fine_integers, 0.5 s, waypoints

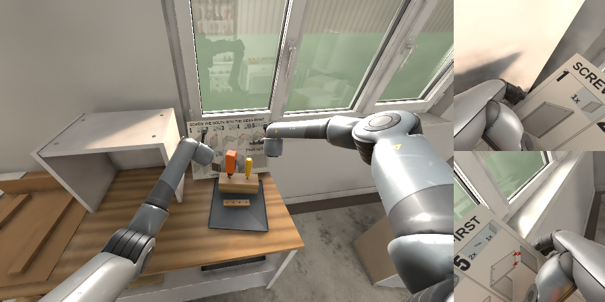R 788 -297 926, 76 36 -53, 29 -93 -22, 96, tips 17 -11 122, 28 100 125, 6 105 125, -18 105 121. L 791 31 925, 76 -38 -53, -32 -93 20, 96, tips 17 12 122, 29 -101 125, 6 -105 124, -18 -105 121. Base. Head -9 39. Camera 136 -13 1428, 76 -12 -63, -15 -99 0
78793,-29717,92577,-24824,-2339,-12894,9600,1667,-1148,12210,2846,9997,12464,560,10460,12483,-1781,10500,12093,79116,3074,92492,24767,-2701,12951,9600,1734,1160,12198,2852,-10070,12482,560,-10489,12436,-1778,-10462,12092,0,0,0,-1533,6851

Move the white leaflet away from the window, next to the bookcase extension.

78123,-29001,95680,-24753,-2492,-12861,8216,1679,-1160,12207,2759,8837,12755,560,10559,12479,-1830,10532,12094,78285,2398,95572,24705,-2858,12951,8341,1733,1235,12242,2755,-8881,12734,560,-10469,12439,-1787,-10461,12089,1,0,-2,-1532,6856
